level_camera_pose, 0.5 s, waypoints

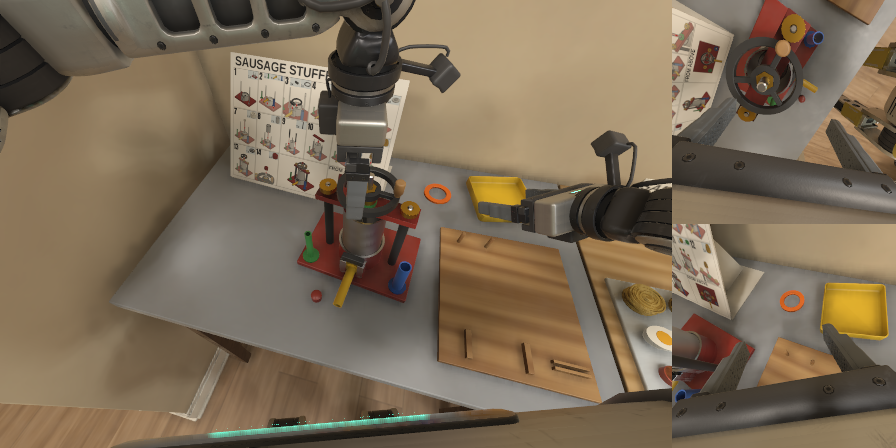R 305 354 310, -23 66 71, 95 0 30, 90. L 27 261 273, 0 100 0, -6 0 -100, 110. Base. Head -4 54. Camera 530, 0 81 59, 100 0 0
R576589328477566571595500530090 L507565318500600500494500400110 B500500500 E500500

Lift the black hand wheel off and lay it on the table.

L513569326500600500494500400110
